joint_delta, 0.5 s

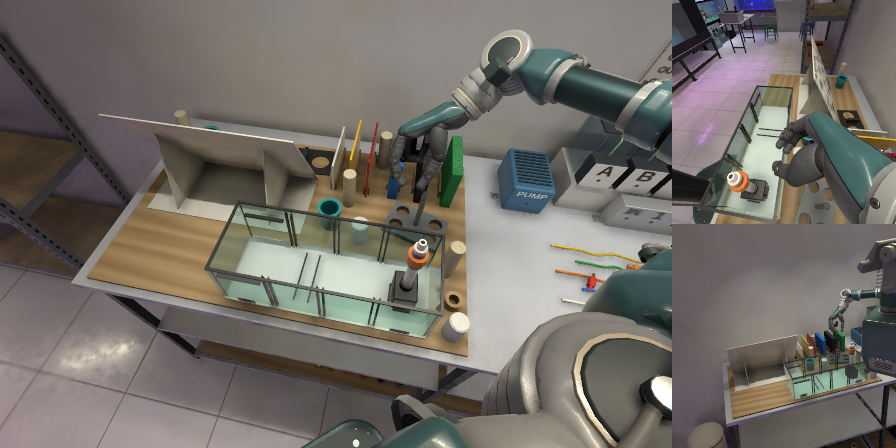R joints 81 87 -90 93 135 -74 -31, 403 -341 278, -45 39 -80, 75 65 -10, 17, tips 15 31 124, 23 63 125, 7 63 126, -10 40 66, -22 39 60. Torso joints 772. Base. Head -28 54. Camera 116 -41 703, 51 -27 -82, -47 -88 0

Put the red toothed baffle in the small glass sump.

R481549504547461671642501t500499500i500501500m500500500r500500500l501500500
